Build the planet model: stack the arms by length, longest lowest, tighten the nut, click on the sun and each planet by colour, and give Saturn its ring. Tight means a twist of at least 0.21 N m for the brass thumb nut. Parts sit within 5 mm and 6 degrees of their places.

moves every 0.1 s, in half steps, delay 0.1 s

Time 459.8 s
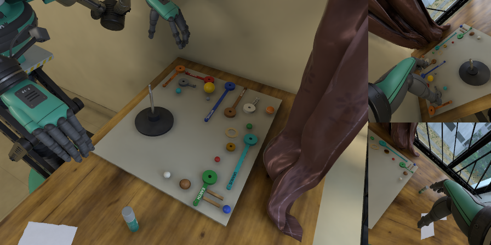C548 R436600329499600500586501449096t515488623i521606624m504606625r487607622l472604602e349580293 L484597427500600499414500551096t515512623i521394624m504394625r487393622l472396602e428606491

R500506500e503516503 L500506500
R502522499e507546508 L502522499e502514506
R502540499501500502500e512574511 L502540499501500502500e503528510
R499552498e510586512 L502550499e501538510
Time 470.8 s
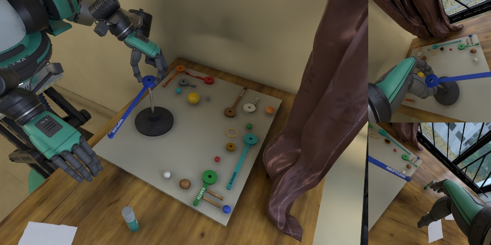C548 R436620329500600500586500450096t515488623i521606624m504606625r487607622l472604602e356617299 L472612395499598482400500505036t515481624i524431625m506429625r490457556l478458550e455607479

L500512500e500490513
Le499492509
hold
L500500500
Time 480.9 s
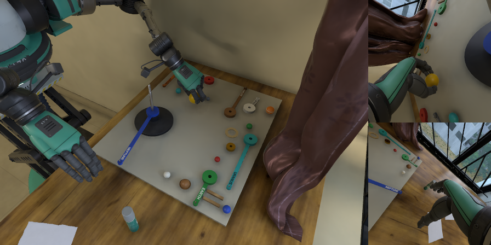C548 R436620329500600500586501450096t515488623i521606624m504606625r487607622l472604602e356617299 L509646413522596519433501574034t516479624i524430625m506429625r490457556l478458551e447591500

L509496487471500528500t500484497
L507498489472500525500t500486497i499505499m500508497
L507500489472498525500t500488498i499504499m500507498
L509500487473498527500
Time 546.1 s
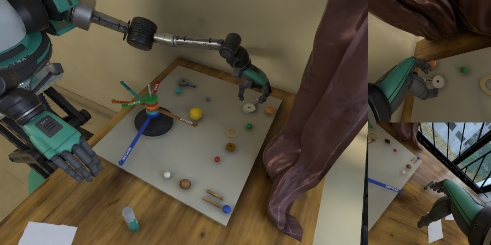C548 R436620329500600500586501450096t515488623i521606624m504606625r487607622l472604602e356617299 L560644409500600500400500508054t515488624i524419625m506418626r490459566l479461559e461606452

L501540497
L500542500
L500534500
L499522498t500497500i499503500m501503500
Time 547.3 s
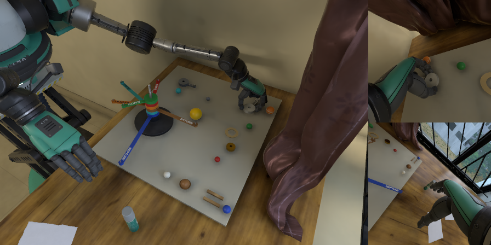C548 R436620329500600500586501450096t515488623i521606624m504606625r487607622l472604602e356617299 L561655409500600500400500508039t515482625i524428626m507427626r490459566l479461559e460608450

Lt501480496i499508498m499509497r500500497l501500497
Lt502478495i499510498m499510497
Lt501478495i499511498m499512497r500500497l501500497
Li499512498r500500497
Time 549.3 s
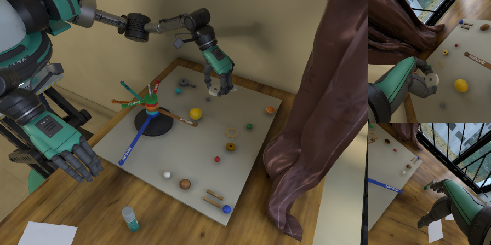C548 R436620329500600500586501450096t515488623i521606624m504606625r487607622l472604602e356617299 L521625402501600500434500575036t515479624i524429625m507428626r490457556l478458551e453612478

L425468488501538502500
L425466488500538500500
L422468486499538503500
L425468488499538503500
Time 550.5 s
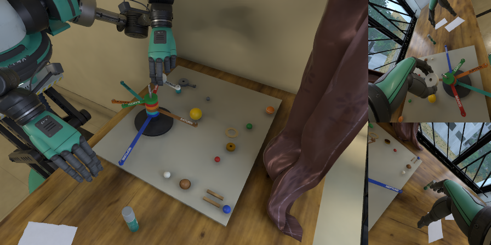C548 R436620329500600500586501450096t515488623i521606624m504606625r487607622l472604602e356617299 L478609396501600500503500600036t515479624i524429625m507428626r490457556l478458551e453610481

L496496499498502501500
hold
hold
hold
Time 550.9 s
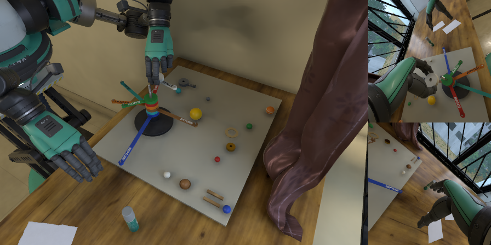C548 R436620329500600500586501450096t515488623i521606624m504606625r487607622l472604602e356617299 L478609396500600500504500600036t515479624i524429625m507428626r490457556l478458551e453610481

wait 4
L484500496
L469504495
L467510496
L476516497
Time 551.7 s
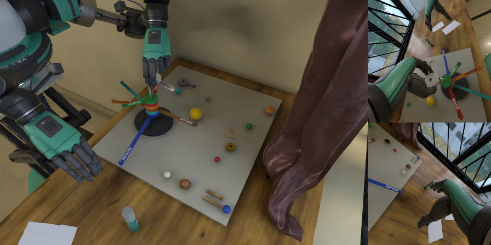C548 R436620329500600500586501450096t515488623i521606624m504606625r487607622l472604602e356617299 L474610395500600500504500600036t515479624i524429625m507428626r490457556l478458551e451611482

L487518500
L496514499
L500512500
L498510501
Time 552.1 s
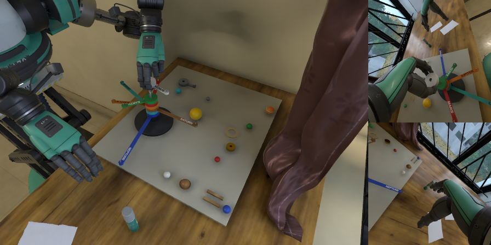C548 R436620329500600500586501450096t515488623i521606624m504606625r487607622l472604602e356617299 L472613395500600500504500600036t515479624i524429625m507428626r490457556l478458551e450613483

L498506501
hold
hold
hold
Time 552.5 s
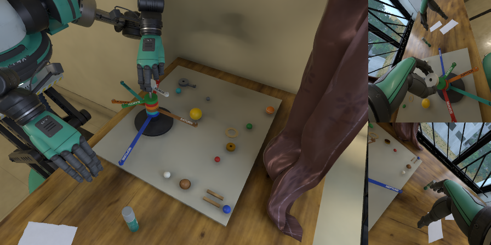C548 R436620329500600500586501450096t515488623i521606624m504606625r487607622l472604602e356617299 L471614395500600500504500600036t515479624i524429625m507428626r490457556l478458551e449613484

L500514500
L500532500i498511497
L498546501
L498548501
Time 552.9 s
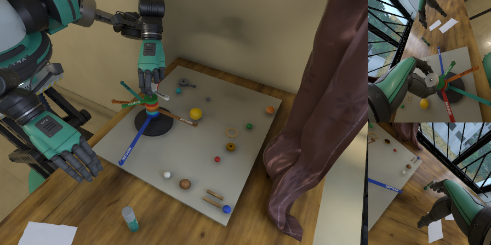C548 R436620329500600500586501450096t515488623i521606624m504606625r487607622l472604602e356617299 L471620395500600500504500600036t515479624i523429625m507428626r490457556l478458551e447615485

L498538501
L500522500
L500510500
hold
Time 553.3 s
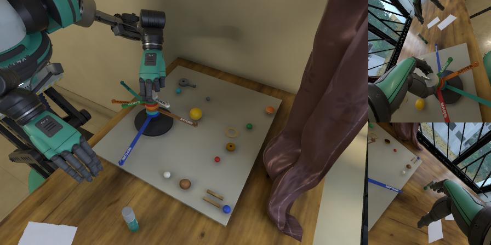C548 R436620329500600500586500450096t515488623i521606624m504606625r487607622l472604602e356617299 L471626395500600499504501600036t515480624i523429625m506428625r490457556l478458551e445616487

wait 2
L500500500t501489498i499505499m500506499
Lt499500500i500500501m500501500
Lt500501500i500499500m500499500
L500498500t500501500i500499500m500498500
L500488500t500501500i500498500m500498500
L500474500t500499500i500500499m500500499
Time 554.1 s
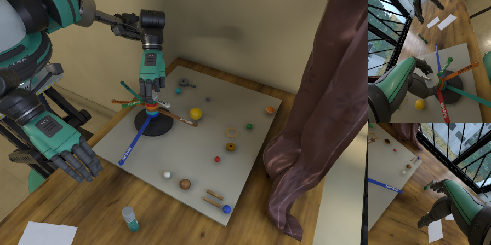C548 R436620329500600500586501450096t515488623i521606624m504606625r487607622l472604602e356617299 L471626395500600500504500600040t515482625i523427625m507426626r490457556l478458551e445616487

L503446501t500505500i500495500m500495500r500501501l500501501
L512426505t500506500i500492500m500493500r500501502
L546440515r500502506l501502505
L580472530501498502500r500501504l501501504
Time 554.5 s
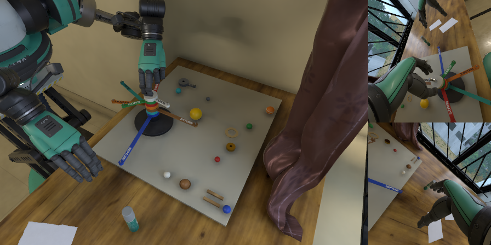C548 R436620329500600500586500450096t515488623i521606624m504606625r487607622l472604602e356617299 L473614395501600499504501600051t515487625i523421625m507420625r490458557l478459552e450612483

L595500544501496502500r500501507l501502504
L592514555502496499500r500501505l500500504
L583526564501496497500r500501503
L572532572r500500502l500500502
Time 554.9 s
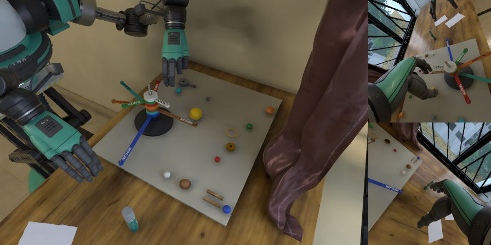C548 R436620329500600500586501450096t515488623i521606624m504606625r487607622l472604602e356617299 L493614405500600500502500600054t515488625i523419625m507419625r490460565l479461558e451609485

L558538580500496500500
L544542587
L526546592502496499500
L511550595
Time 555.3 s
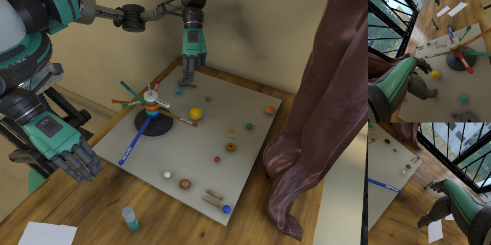C548 R436620329500600500586501450096t515488623i521606624m504606625r487607622l472604602e356617299 L504623422499600499499501600054t515488625i523419625m507419625r490460566l478461559e446608494

L495552594502496499500
L482554589e441512547
L472556580502498499500
L469560568502498499500
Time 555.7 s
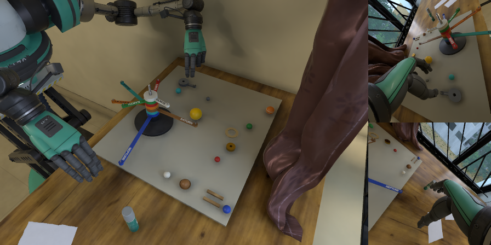C548 R436620329500600500586501450096t515488623i521606624m504606625r487607622l472604602e356618299 L503634441500600500497501600054t515488625i523419625m507419625r490460566l478461559e433610504

L474550544
L484538522501498502500
L494520506
hold
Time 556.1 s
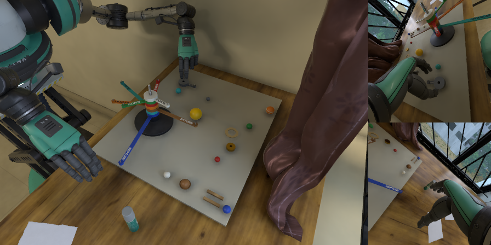C548 R436620329500600500586500450096t515488623i521606624m504606625r487607622l472604602e356618299 L499644450500600500495500600054t515488625i523419625m507419625r490460566l478461559e426614506

hold
L500498500
hold
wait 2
L502514499
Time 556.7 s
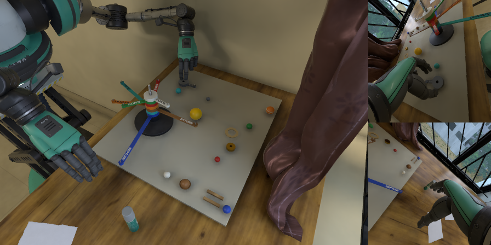C548 R436620329500600500586500450096t515488623i521606624m504606625r487607622l472604602e357618299 L499644450500600500495500600054t515488625i523419625m507419625r490460566l478461559e427614506

L502528499
L499542498
L500544500
L500536500
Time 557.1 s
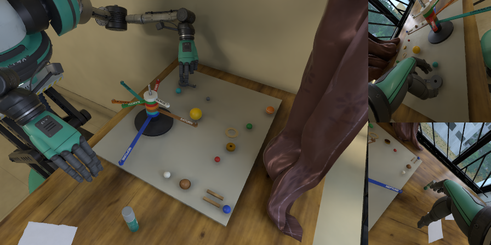C548 R436620329500600500586501450096t515488623i521606624m504606625r487607622l472604602e357618299 L499650449500600500495500600054t515488625i523419625m507419625r490460566l478461559e426617505

L500522500t500497500i500503500m500503500
L500512500t500495500i500505500m500505500
L500506500t500495500m500505500
Lt500495500i500505500m500505500
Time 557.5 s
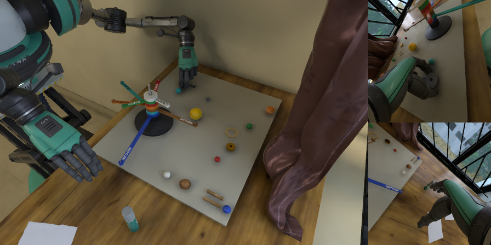C548 R436620329500600500586500450096t515488623i521606624m504606625r487607622l472604602e357618299 L499655449500600500495500600047t515485625i523423625m507422625r490460566l478461559e425618504

Lt500496500i500505500m500505500
Lt500496500i500505500m500505500
Lt500501500i500502500m500505500
Li500499500m500505500
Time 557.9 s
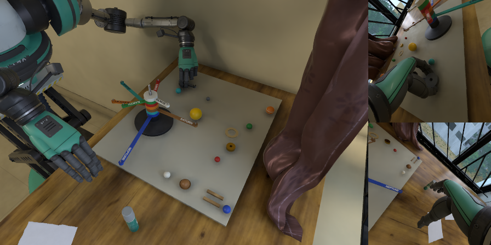C548 R436620329500600500586500450096t515488623i521606624m504606625r487607622l472604602e356618299 L499655449500600500495500600040t515482625i524427626m507427626r490460566l478461559e425618504

Lt500494499i500502499m500502499
Lt501484497i500507499m500505498r500500497l500499498
Lt502477495i499510498m499508497l501500497
Lt502478495i499511498m499510497r500500497l501499497
Lt502478495i499512498m499511497r500500497l501499498
L500498500m500511497l501499498
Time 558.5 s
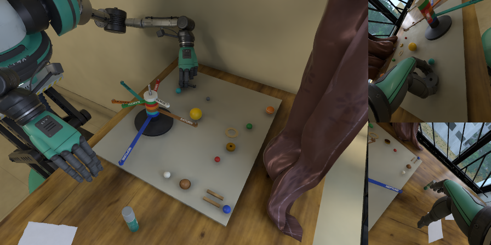C548 R436620329500600500586501450096t515488623i521606624m504606625r487607622l472604602e357618299 L499655449500600500495500600037t515480624i524428625m506428625r490460563l479460556e425618504

L500486500r500500497l500500498
L497470499l500500498
L493442485499492498500r499500497l500500498
L486420469499482498500
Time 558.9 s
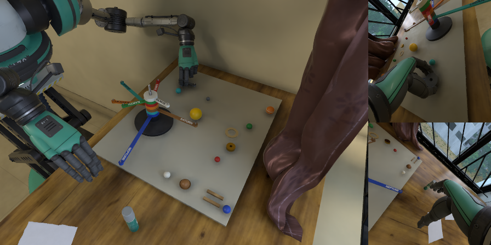C548 R436620329500600500586501450096t515488623i521606624m504606625r487607622l472604602e357618299 L499651449500600500495500600036t515480624i524429626m506428625r491460560l479460554e425616505

L475416447500476500500i498511497r500499498l500499498
L468424430500472500500
L465430421500470500500
L463434419500470500500r500499499l500499499
